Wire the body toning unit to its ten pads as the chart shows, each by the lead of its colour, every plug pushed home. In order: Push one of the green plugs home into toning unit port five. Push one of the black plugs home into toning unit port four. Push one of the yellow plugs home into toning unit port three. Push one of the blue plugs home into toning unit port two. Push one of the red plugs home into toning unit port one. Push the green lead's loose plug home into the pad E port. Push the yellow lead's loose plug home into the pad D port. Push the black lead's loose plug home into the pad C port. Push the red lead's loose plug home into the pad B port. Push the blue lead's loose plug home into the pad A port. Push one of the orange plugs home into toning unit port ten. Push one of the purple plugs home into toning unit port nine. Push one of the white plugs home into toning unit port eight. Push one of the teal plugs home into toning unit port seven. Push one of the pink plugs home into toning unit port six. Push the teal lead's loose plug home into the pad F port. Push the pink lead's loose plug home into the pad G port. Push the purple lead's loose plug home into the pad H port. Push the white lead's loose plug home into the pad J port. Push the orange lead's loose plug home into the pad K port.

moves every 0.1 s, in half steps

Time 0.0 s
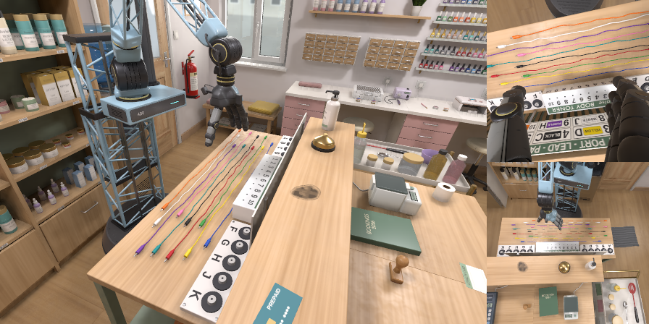C531 R487600470500600499557500582152t500408676i530590678m500590678r470590678e406462514

hold
Ri500503499r500503499
Ri500513494r500513494
Ri500520490r500520490
Ri500528483r500528483
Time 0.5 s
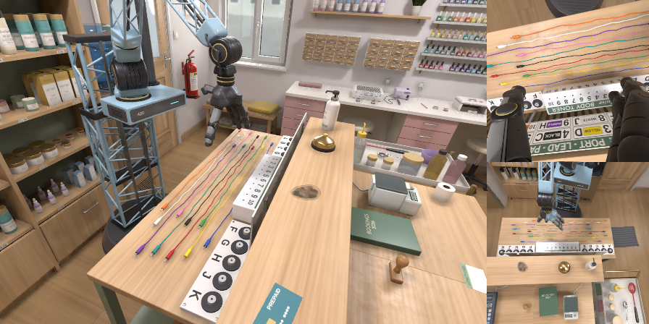C531 R487600470500600499557500582152t500408676i530606671m500590678r470606671e406462514

Ri500521485r500521485
Ri500511491r500511491
Ri500505496r500505496
Ri500503497r500503497
Ri500507494r500507494
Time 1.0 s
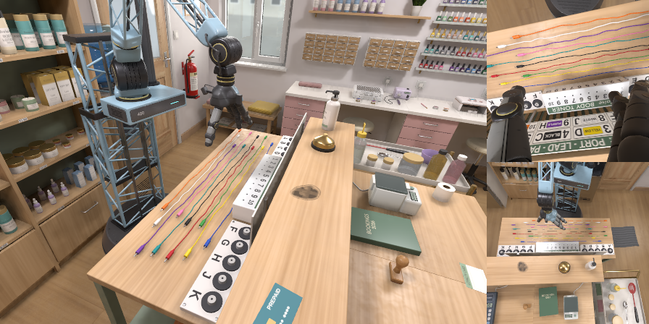C531 R487600470500600499557500582152t500407676i530619662m500590678r470619662e406462514

R497506492500506500500t500504500m500497500
R492516481500516500500t500507500m500493500
R489532467502528498500t500510500m500490500
R484544453502540496500t500510499m500490499
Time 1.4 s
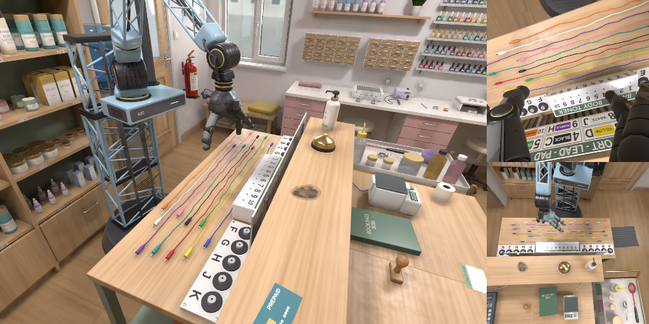C531 R485605465501600500569499573141t500416676i530625657m500581679r470625657e408463511

R478552442502548496500t500509499m500490499
R478554440500552496500t500508500m500490500
R478558438500552498500t500507500m500490500
R476558438500552498500t500506500m500489500
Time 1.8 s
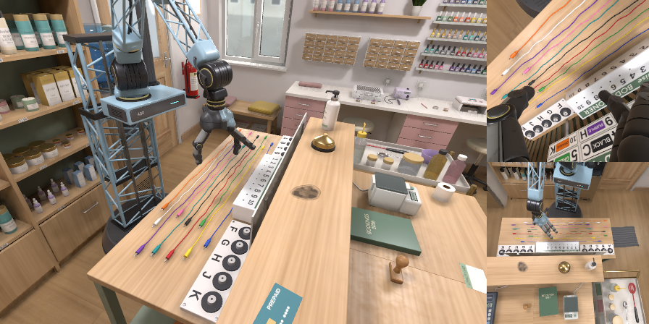C531 R482615454503600500588497547122t500425676i530625657m500570678r470625657e411468504

R476558438502554496500t500507500m500489500
R476558438500554496500t500507500m500489500
R476560436500552496500t500508499m500489500
R478566436500552496500t500508499m500489500
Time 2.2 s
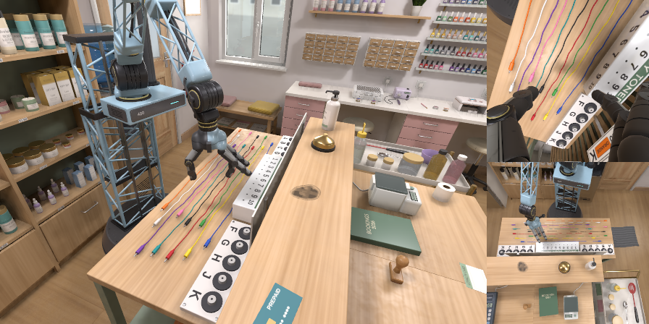C531 R477627440505600500599495510100t500433676i530625657m500556678r470625657e416475495

R476572434500552496500t500509500m500488498
R476580434500550496500t500509500m500488492
R478582440500542498500t500510500m500489487
R481578450498532498500t500509500m500490485
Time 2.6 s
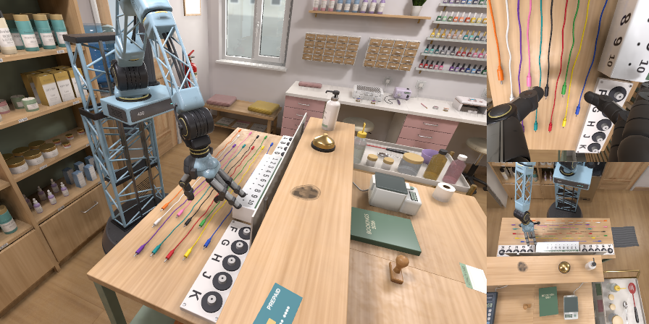C531 R472645425507600498595493471071t500444676i530625657m500538668r470625657e421485484

R486564463498522498500t500509499m500491490
R492550477498514498500t500510495m500490495
R495530486t500511490m500490499
R498514496t500511486m500489500
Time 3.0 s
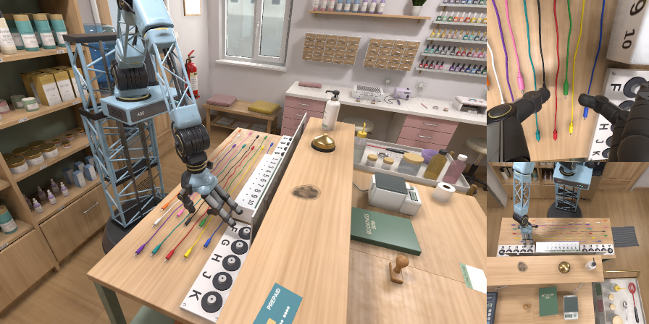C531 R470654421508600497592492463046t500457669i530625657m500526660r470625657e424493477

Rt500510487m500489500
R500498500t500510491m500494500
Rt500508496m500496500
Rt500506499
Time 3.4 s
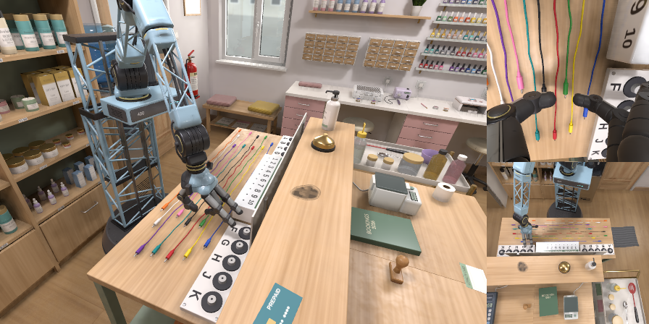C531 R470654420508600497592491463026t500469657i530625657m500518660r470625657e424493477

Rt500505501
Rt500506501
Rt500506500
Rt500506500
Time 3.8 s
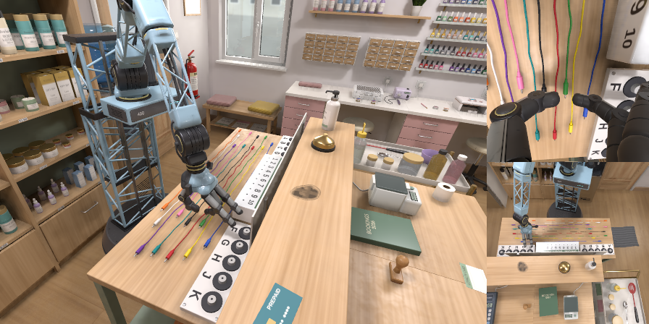C531 R470654420508600497593491463019t500475658i530625657m500518660r470625657e424493477

Rt500505500
Rt500501500
Rt500502498i500499501m500495497r500499501
Rt500502500i500499500m500500499r500499500
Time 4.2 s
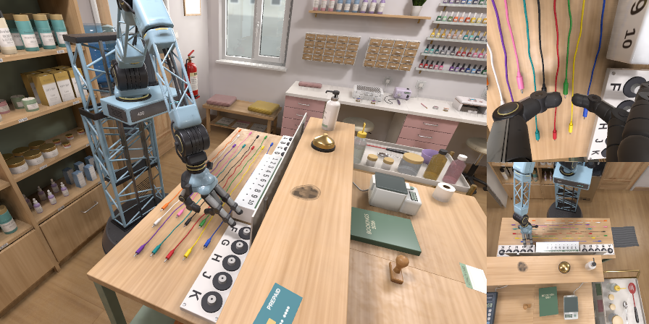C531 R470654420508600497593491463014t500478658i530625657m500515659r470625657e424493477

Rt500501499m500498499
Rt500502500i500501499m500502501r500501499
Ri500503497r500503497
Ri500503497r500503497
Ri500505496r500505496
Ri500503497r500503497
hold
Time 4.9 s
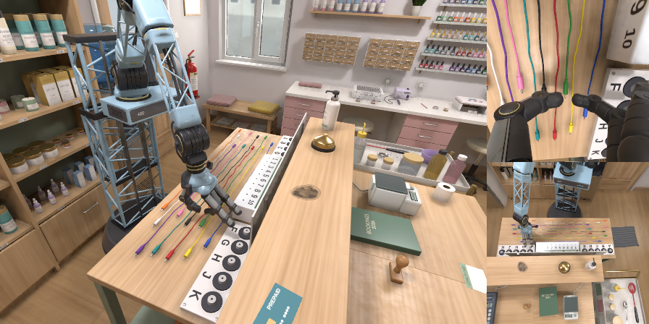C531 R470654420508600497593491463013t500480658i530621661m500517660r470621661e424493477

Ri500505496r500505496
Ri500503497r500503497
hold
Ri500505496r500505496
R502510504500502500500i500503497r500503497
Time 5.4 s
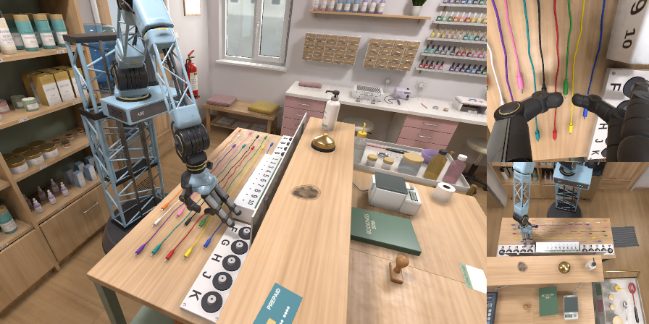C531 R470654420508600497592491463013t500480658i530621661m500517660r470621661e424493477

R505524512
R505538516i500505496r500505496
R505542514500502500500i500503497r500503497
R503536510
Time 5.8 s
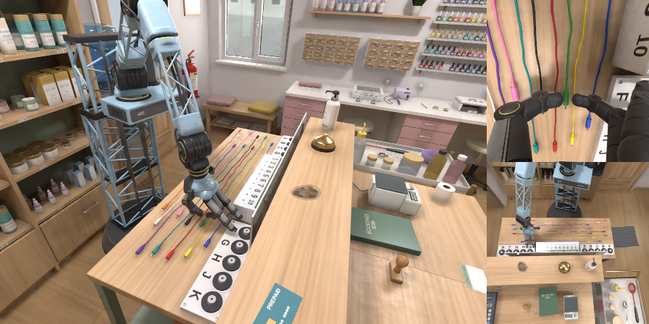C531 R471661423508600497592492462013t500480658i530621660m500517660r470621660e427497476

R501524506i500505496r500505496
R500514502i500505496r500505496
hold
Ri500503497r500503497
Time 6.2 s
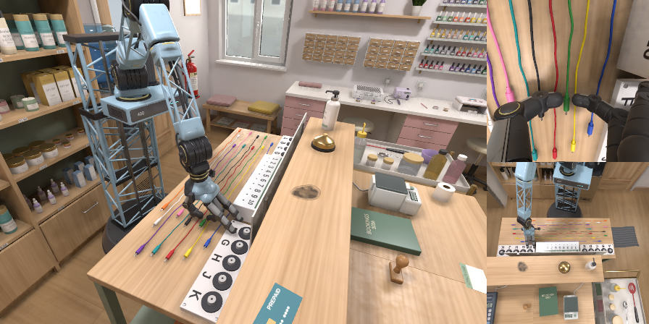C531 R472665423508600497592491461013t500480658i530623658m500517660r470623658e428499474

hold
hold
hold
hold
R500504500
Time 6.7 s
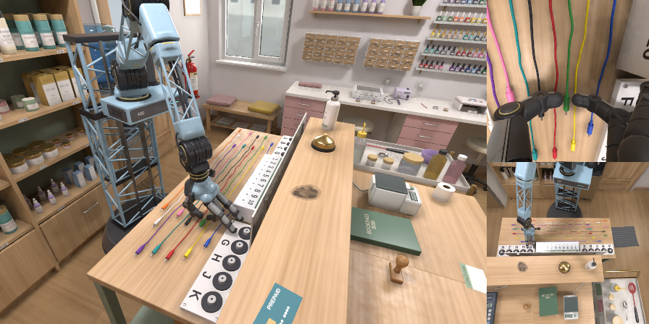C531 R472664423508600497592491462013t500480658i530625657m500517660r470625657e428499474

R500510500
hold
R500504500
hold
R498502500
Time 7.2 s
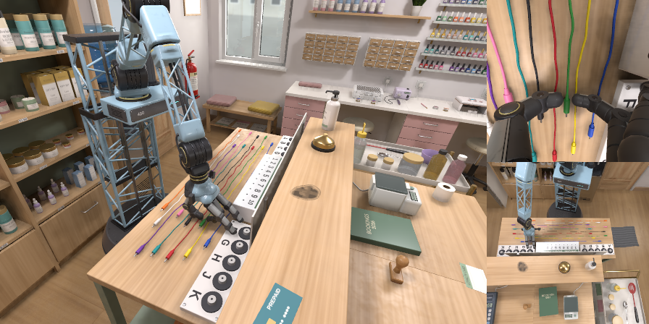C531 R472666423508600497592491462013t500480658i530625657m500517660r470625657e428500474

R498502496
R495502492
R495504488
R495504488
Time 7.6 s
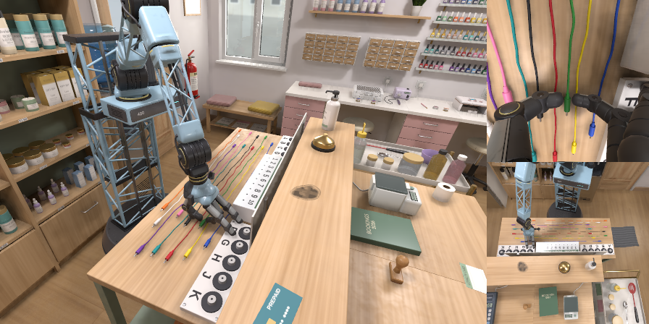C531 R471666422508600497592491462013t500480657i530625657m500517660r470625657e428500473

hold
Rt500502501m500498501
Rt500504501m500496501
Rt500504501m500495500
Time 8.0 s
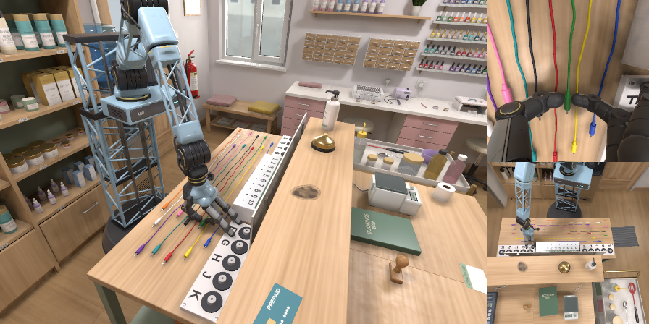C531 R470666421508600497592492461010t500482658i530625657m500515661r470625657e428501472

Rt500504500m500494499
Rt500504500m500494500
Rt500501499i500499501m500497498r500499501
Rt500503498i500496504m500494497r500495504
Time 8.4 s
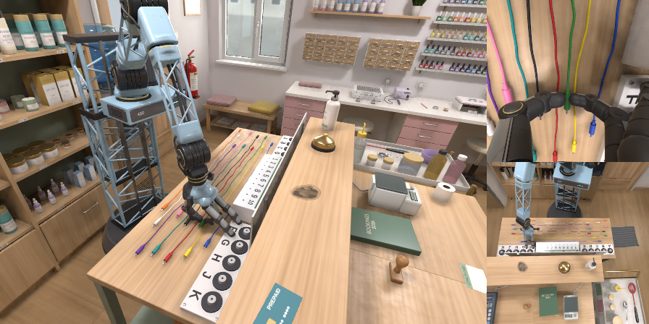C531 R470666421508600497592491461005t500484658i530625657m500512661r470625657e428501473

Ri500493506r500493506
Rr500493506
Rt500504498i500496503m500494497r500493506
Ri500494505m500493497r500492506
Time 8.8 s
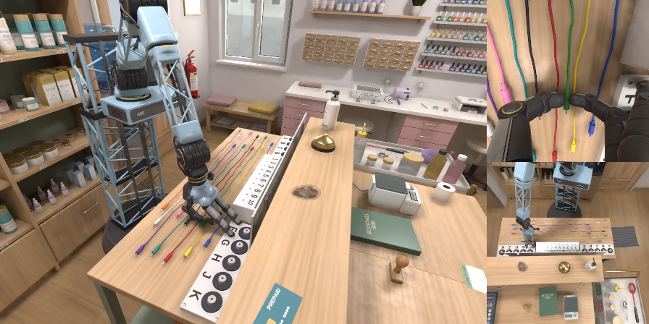C531 R471666421509600496592491462004t500484658i530621660m500511660r470621660e427501472

R498496500500500500500t500505498i500492506m500493496
R490484505
R481470510502500502500t500506497i500492506m500491495r500492506
R471448515502496502500i500492505m500490495r500492505
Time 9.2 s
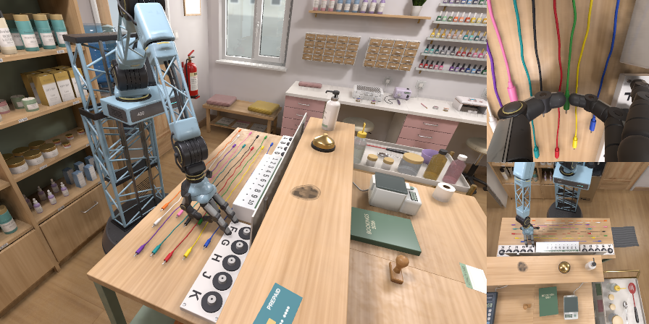C531 R469663422509600496592490462004t500484658i530614666m500511660r470614666e425498474

R468430521502488502500t500507496i500492505m500489494r500492505
R471422533502470502500i500493504r500492505
R480428542502454500500i500492504m500488493r500492504
R492446545504442500500t500508496i500492504m500487493r500492504
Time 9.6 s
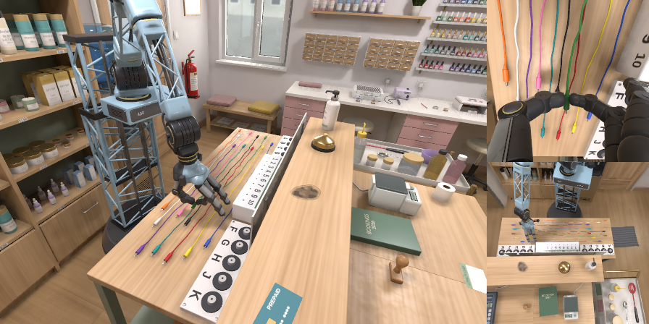C531 R463650427509600498597491475004t500484658i530605671m500511660r470605671e415486480

R502462544504438502500t500508495i500493504m500487492r500493504
R512472543506436501500i500495503r500495503
R516476543506436503500
R516474537506436503500i500497501r500497501
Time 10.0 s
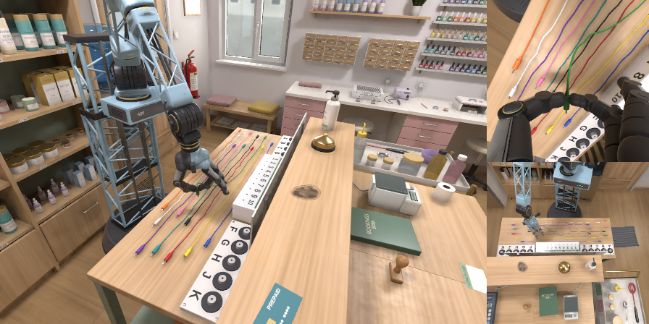C531 R464642438507600505596492525004t500484658i530597675m500511660r470597675e408482481

R518474537506436503500
R519476536507436505500
R519476536507436507500
R521476534505438508500
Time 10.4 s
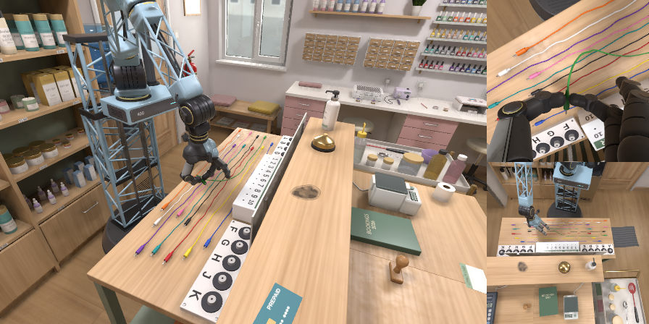C531 R467637445500600510578494562004t500484658i530595676m500511660r470595676e407481481

R521474532505438508500
R523474534505438510500
R523476534505438512500
R523480534503438512500
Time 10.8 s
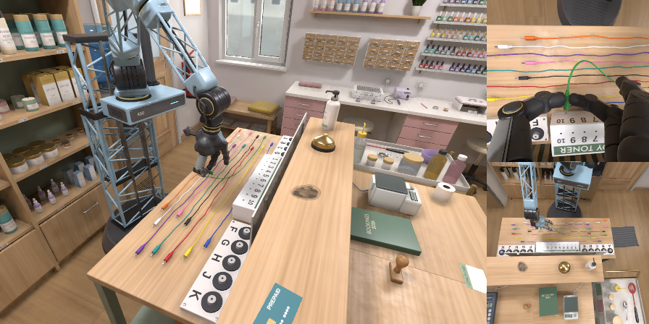C531 R472631453487599510538495592004t500484658i530595676m500511660r470595676e410481483

R521480534499438514500
R523482536496440516500
R526484538494440519500
R524488538490440521500
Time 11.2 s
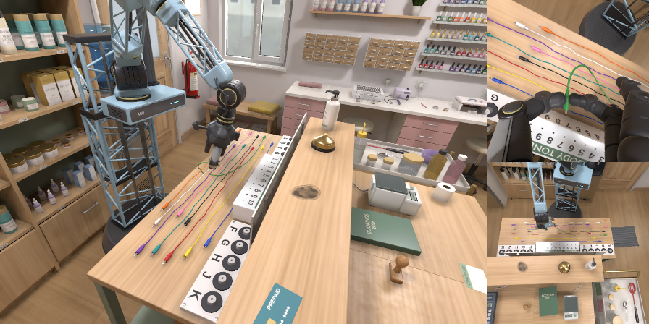C531 R476628459476597501500499600004t500484658i530595676m500511660r470595676e417480487

R521490536488442523500
R522492538484442524500
R522496538482444524500
R520498538478444524500
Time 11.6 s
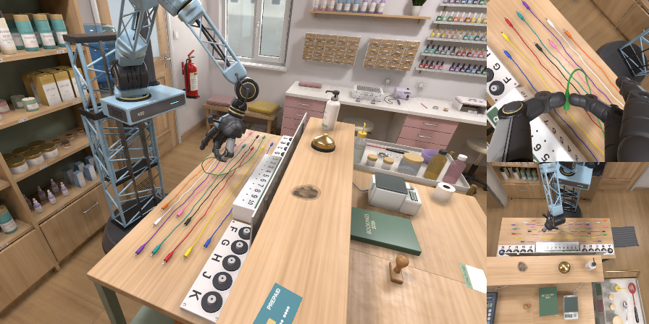C531 R481626467464590477454504588004t500484658i530595676m500511660r470595676e428480496

R519500536476446524500
R519502536474446525500
R519504534470448525500
R525506530468448523500
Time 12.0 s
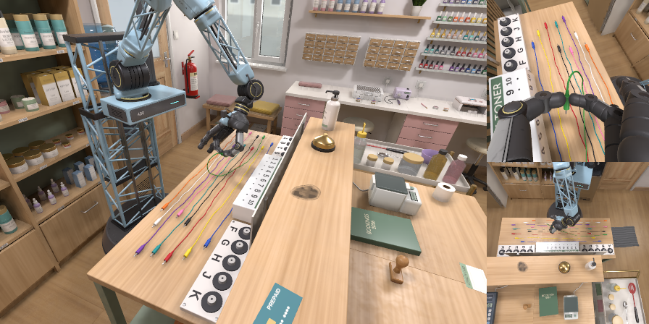C531 R485625473464577447422507563003t500484658i530595676m500511660r470595676e440481507

R529506525466448521500e567524548
R532508521464450519500e567532546
R536510515461450516500e571540548
R545512508459452514500e575548547
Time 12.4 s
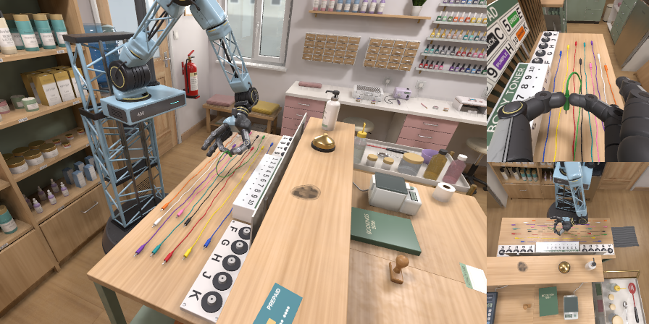C531 R491626476476559423406506533003t500484658i530595676m500511660r470595676e453487517

R550512499457452510500e576556543
R557516491455454508500e580570539
R561516484454454504500e580580535
R562518480456458500500e573582529
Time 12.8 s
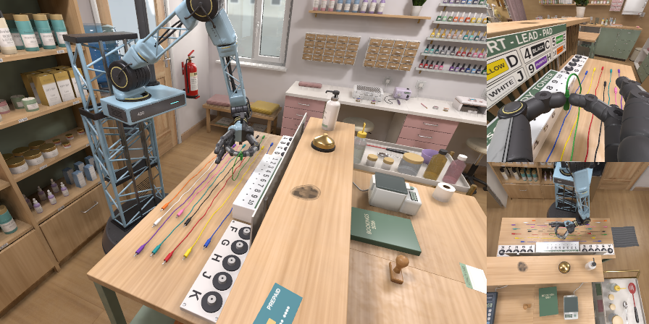C531 R503628475502532405400503499003t500485658i530595676m500511660r470595676e469500524

R556516477460464498500e562580522
R544512480470472497500
R533508485478480498500
R515504491
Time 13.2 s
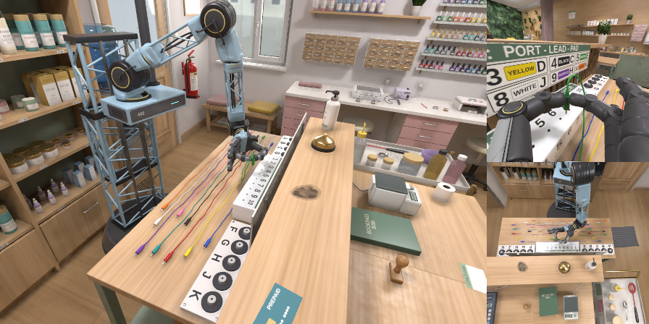C531 R516630471526506404403500474003t500485658i530595676m500511660r470595676e479513528

R504504496496496498500
hold
hold
hold
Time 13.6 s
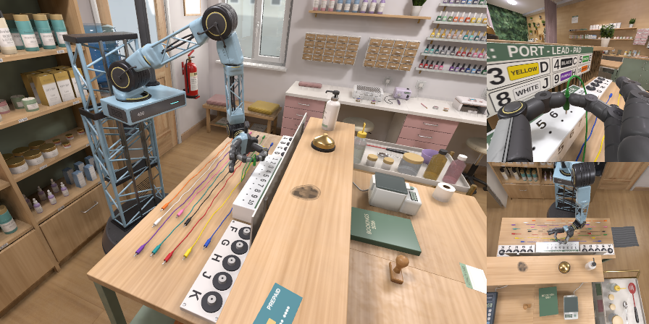C531 R516630471528504404404500472003t500485658i530595676m500511660r470595676e479514529

hold
hold
R498500498
R498500496
hold
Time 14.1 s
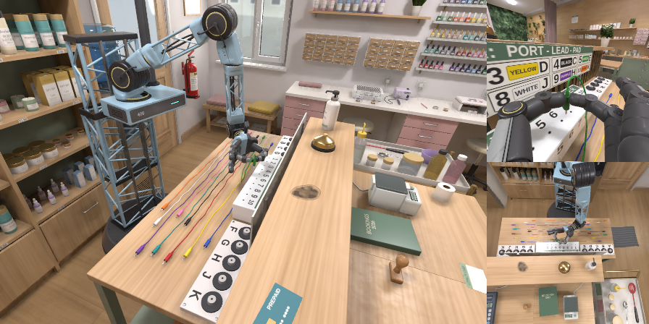C531 R516630470527504404404500473003t500485658i530595676m500511660r470595676e479514528

hold
hold
R509506507
R517514512
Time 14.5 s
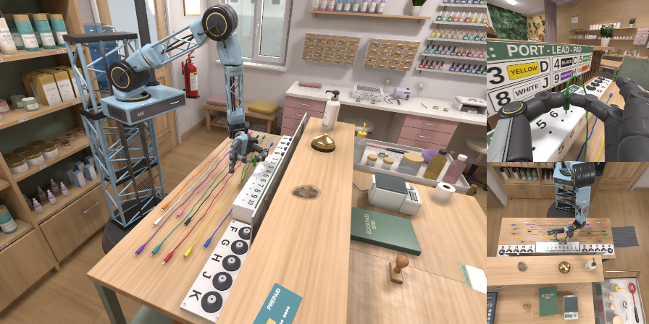C531 R516631470527504404404500473003t500485658i530595676m500511660r470595676e480515529

R524522518498500500500
R528522517
R524520516
R517514512e510518501
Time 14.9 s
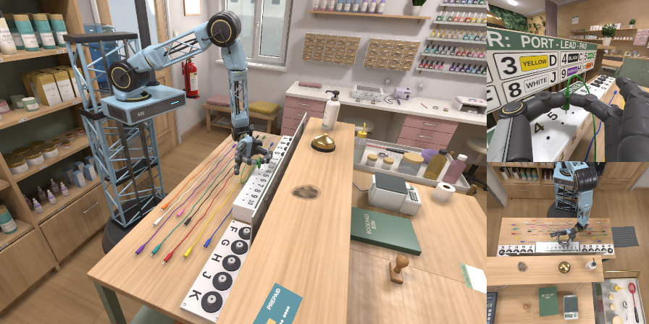C531 R522635474527503404404500473003t500485658i530595676m500511660r470595676e483520531

R509508507
hold
hold
hold
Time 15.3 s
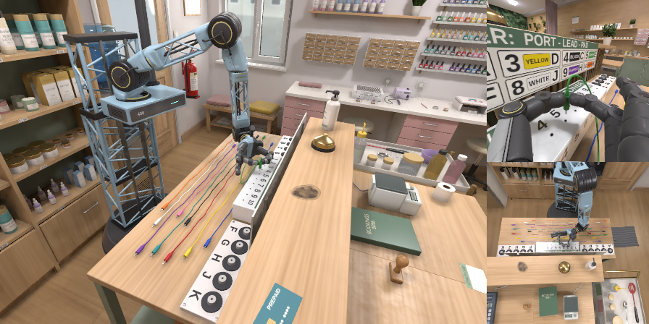C531 R523636475527503404404500473003t500485658i530595676m500511660r470595676e484521531

hold
R498504502t500510494i500501500m500484490r500501500
R499510506t500514491m500477484r500502499
R499514508t500516490m500475483r500501500
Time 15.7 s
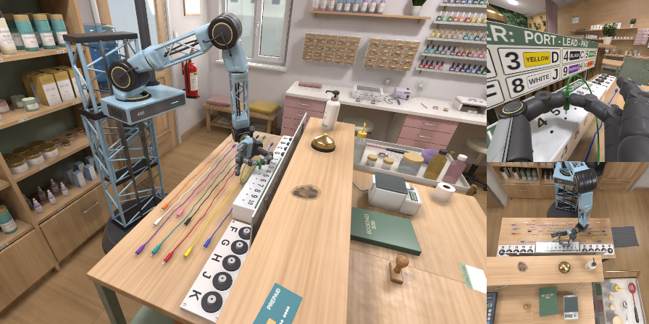C531 R523637476527503404404500473003t500485658i530596676m500511660r470596676e484522531

R499512508i500499500r500499500
R498510502
R500510496m500475482
R501510494
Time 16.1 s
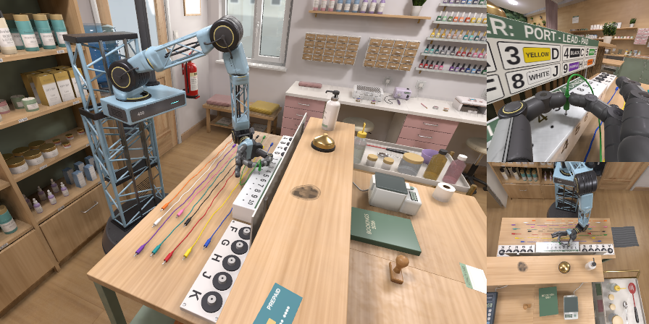C531 R523640476527503404404500473003t500485658i530595676m500511661r470595676e486524532

R501508494
R500506496
R500504498
R498506504
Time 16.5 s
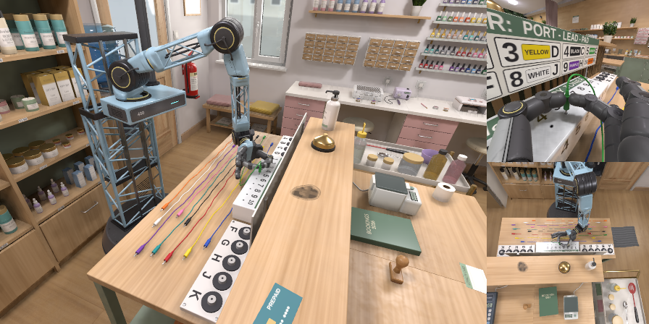C531 R523641475527503404404500473003t500485658i530595676m500511661r470595676e486526531

R499508510
R499508510
R499508506
hold
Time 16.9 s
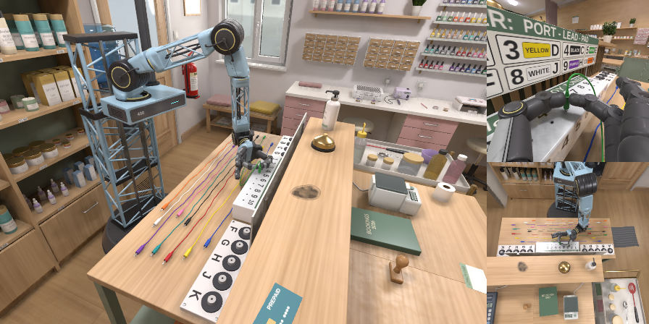C531 R523642476527503404404500473003t500485658i530595676m500511661r470595676e487527532

hold
hold
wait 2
R500508504
R500514504
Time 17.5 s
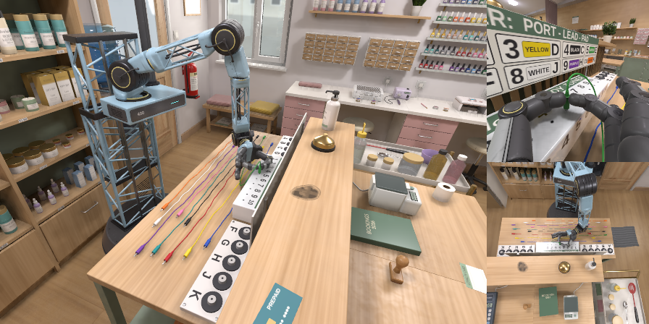C531 R523643476527503404404500473003t500485658i530595676m500511661r470595676e487528532

R500518504e503514494
R498520504
R498522502
R500522504
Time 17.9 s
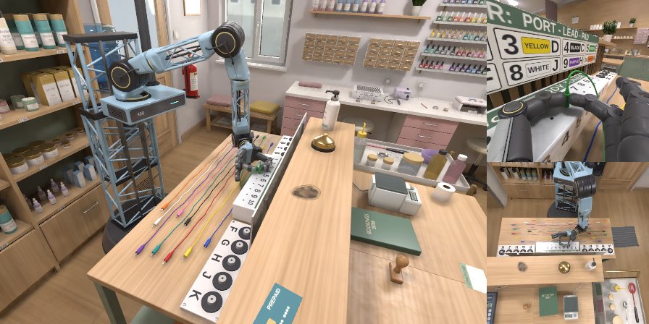C531 R523644476527503404404500473003t500485659i530595676m500511661r470595676e488530531

R500520504
R498516504
R498516504
hold
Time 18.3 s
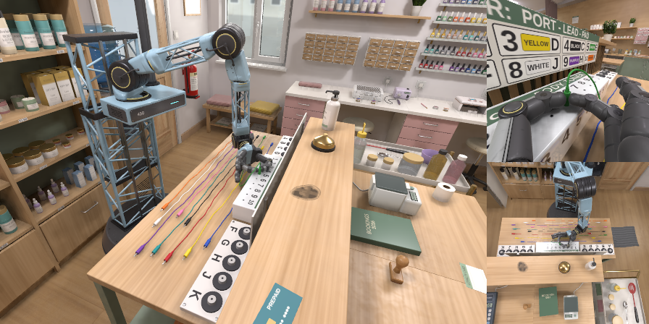C531 R523646476527502404404500473003t500485659i530595676m500511661r470595676e488531531

hold
R500506504t500513492m500480487
R500498504t500504497m500493496
Rt500499500m500500501
R498498504m500501500
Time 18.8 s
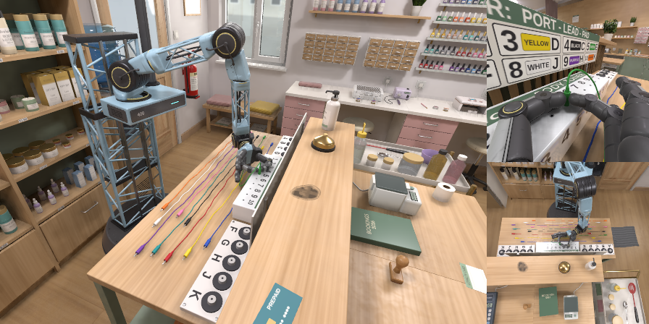C531 R523646476527503404404500473004t500485659i530595676m500511661r470595676e488530532

Rt500499500
Rt500498500m500502499
Rt500497500i500507497m500504500r500507497
Rt500494500i500516492m500507500r500518490
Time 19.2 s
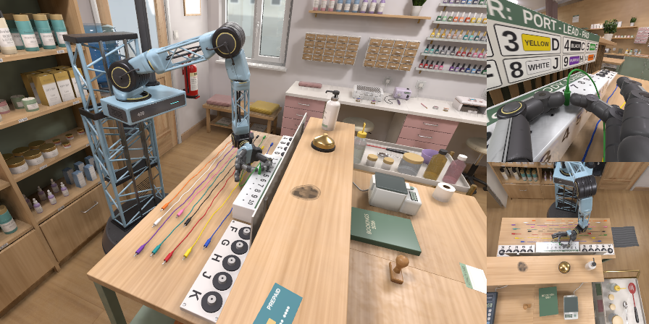C531 R523646477527503404404500473007t500483659i530596675m500513661r470596675e488530532

Rt500496499i500517491r500520489
Rt500498499i500516489m500503499r500519487
R500498502i500514490r500513491
R499494508i500511491r500508493
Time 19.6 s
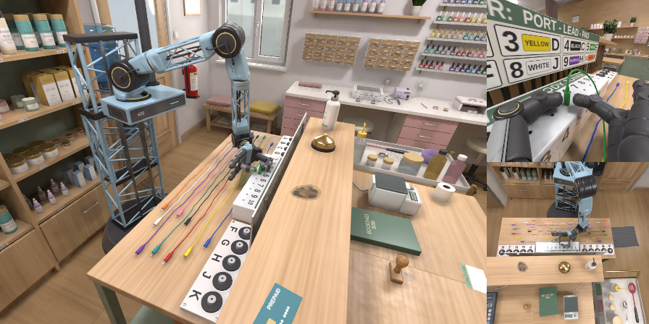C531 R523645477527503404404500473016t500479658i530619661m500518660r470621660e488530532

R494488519i500507494r500505496
R489482531504502500500
R481474538508506499500e486462505
R464462540520516502500i500501499e465428491
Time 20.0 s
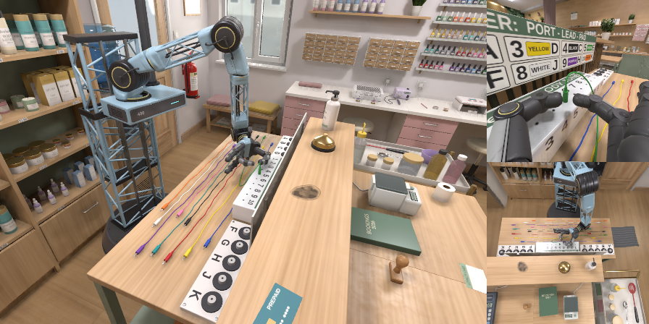C531 R520642483526506404403501474016t500479658i530624657m500518660r470625657e486525534

R449450539533524505500e442396479
R441446532542532502500
R439452518548540499500
R444464499550548493500t500501500m500498500
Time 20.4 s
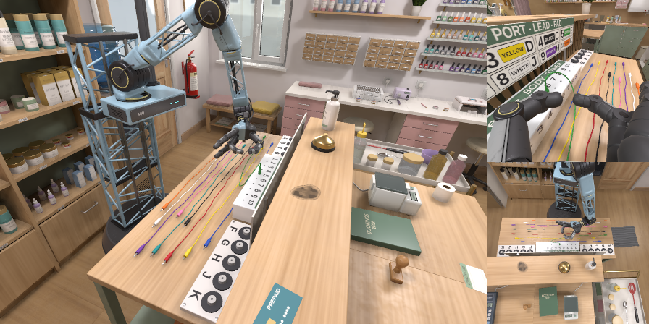C531 R508633489506532406400504495016t500479658i530624657m500518660r470624657e472503528

R451474487545552488500t500503499i500497503m500495498r500498502
R458484476541554482500t500501500i500500501m500498500r500500499e426446435
R461490468538556478500i500501500m500501500
R464494459536558477500m500502501r500502498
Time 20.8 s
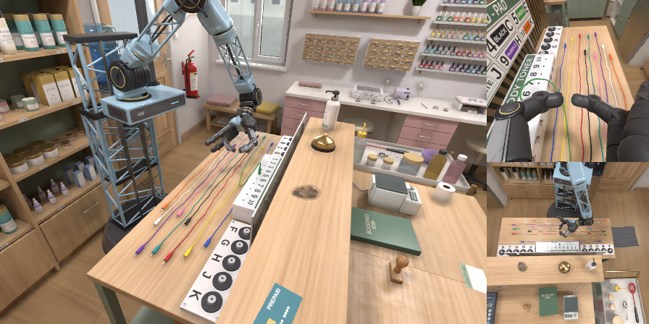C531 R498629486480559422406512533012t500481657i530624657m500516659r470621660e457491516

R466498457534558477500r500503497
R470500457532558477500r500503497
R469502453530558475500r500505496
R469504451528558473500r500503497
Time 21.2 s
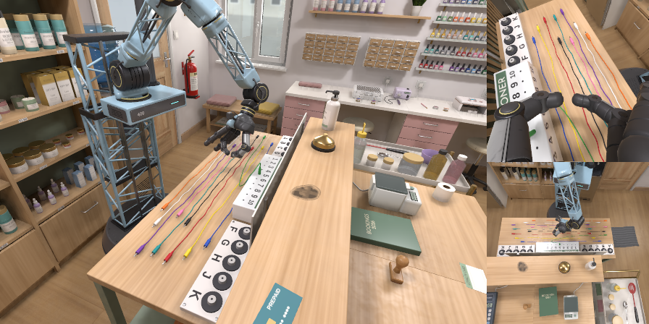C531 R491630477464580453434515574013t500480658i530625657m500517660r470621660e444486504

R469504451526560473500
R469506451524562474500r500504496e431498432
R469506451522562476500
R469506449518562476500r500505496
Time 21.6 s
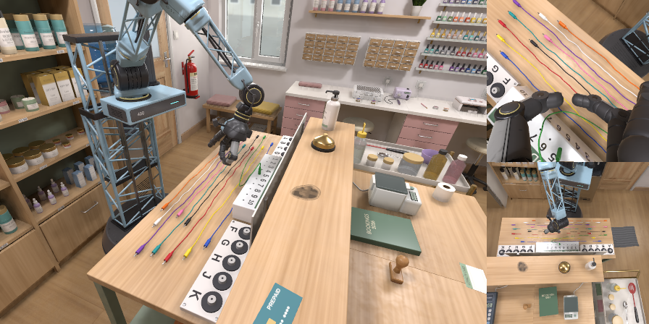C531 R485631469465591478469511595013t500480658i530625657m500517660r470621661e431485492

R469506449516564476500r500505496
R471508448512564479500
R471508448508566481500r500501499
R471508450506566483500r500501499
